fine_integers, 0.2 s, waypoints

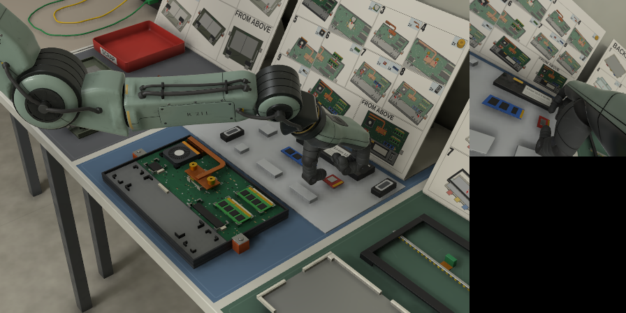R 778 -98 22, 4 4 -100, 98 18 5, 18, tips 22 31 128, 23 82 130, 8 53 90, -13 49 80. Base. Camera 351 -1024 790, 21 79 -58, 96 -27 -3
77793,-9779,2243,20012,24094,839,1786,2244,3052,12833,2287,8220,13021,812,5275,9001,-1340,4877,8018,0,0,0

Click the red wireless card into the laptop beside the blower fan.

77837,-9835,2004,18035,25339,660,1774,2245,3045,12824,2279,8192,13025,762,5274,8990,-1338,4877,8029,-2,0,3
